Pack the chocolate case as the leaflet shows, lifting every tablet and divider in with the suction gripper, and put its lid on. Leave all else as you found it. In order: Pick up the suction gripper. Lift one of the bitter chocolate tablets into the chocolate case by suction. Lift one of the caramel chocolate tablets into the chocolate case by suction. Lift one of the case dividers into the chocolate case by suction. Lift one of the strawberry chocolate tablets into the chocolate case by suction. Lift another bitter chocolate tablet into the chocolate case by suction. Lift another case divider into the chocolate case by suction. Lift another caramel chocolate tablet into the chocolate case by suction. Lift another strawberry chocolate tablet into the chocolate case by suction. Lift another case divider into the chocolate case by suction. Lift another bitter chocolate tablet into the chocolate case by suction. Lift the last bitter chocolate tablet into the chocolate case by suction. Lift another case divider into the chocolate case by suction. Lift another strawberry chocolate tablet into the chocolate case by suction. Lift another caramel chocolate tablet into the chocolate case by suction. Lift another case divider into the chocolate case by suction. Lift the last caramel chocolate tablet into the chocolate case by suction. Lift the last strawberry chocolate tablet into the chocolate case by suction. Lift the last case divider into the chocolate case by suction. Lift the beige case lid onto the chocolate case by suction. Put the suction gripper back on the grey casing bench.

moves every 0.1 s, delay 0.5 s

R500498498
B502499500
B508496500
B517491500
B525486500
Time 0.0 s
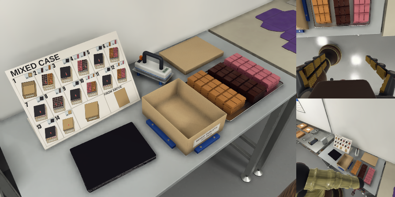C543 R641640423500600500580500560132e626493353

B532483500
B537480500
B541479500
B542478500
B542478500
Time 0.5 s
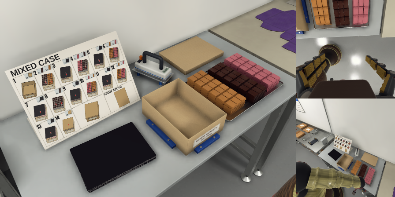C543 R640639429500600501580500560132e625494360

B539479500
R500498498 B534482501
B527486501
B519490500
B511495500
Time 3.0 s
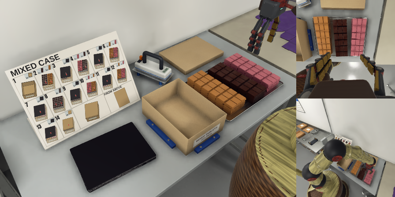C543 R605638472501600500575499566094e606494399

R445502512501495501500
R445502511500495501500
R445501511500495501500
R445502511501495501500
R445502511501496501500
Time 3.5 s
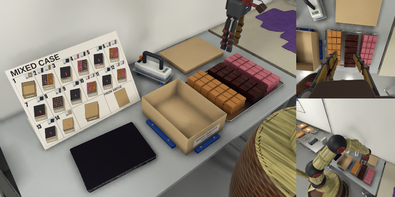C543 R577639478501600500569499572050e593498404

R445502511500496501500
R445502512500495501500
R445502512501495501500
R446502512501495501500
R446501511500495501500
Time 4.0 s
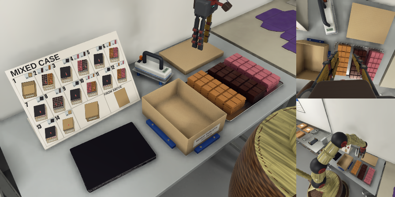C543 R549641484501600500563499577050e579505409

R450502511500496501500
R454501510501497501500
R466501507501498501500
R477500504
R491500502
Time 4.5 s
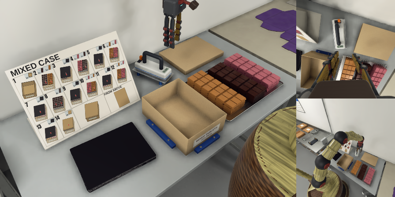C543 R524642490501600500557499582050e567512413

hold
R502499500500499501500
hold
hold
hold
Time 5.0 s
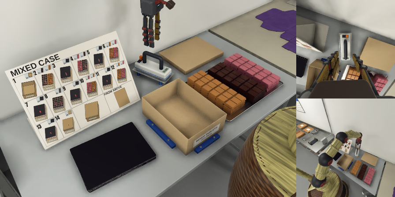C543 R505644494501600500554499584050e556523417

hold
hold
hold
R502497498
R503496498
hold
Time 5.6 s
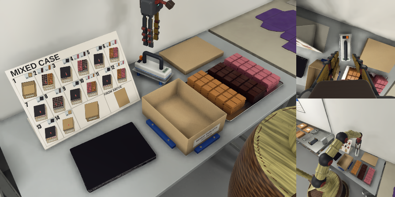C543 R505644494500600500553500585050e556523417

hold
hold
R501510499500501500486
R502523499500502500500
R503534498500502500500
R503535499500502501500
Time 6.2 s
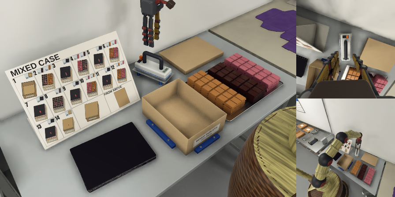C543 R506643494500600500553500585050e556522417

R502529499
R502519499
R501507500501500500500
hold
hold
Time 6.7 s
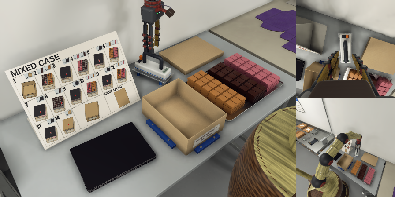C543 R506653494500600500555500584048e555527419

hold
R501501499
R501503499
hold
hold
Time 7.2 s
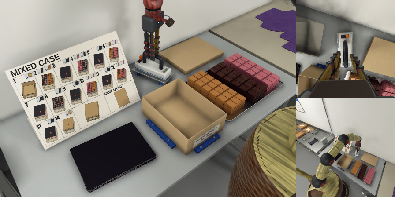C543 R506661494500600500556500583036e554531421

hold
R501498499
hold
R501499500500500500474
hold
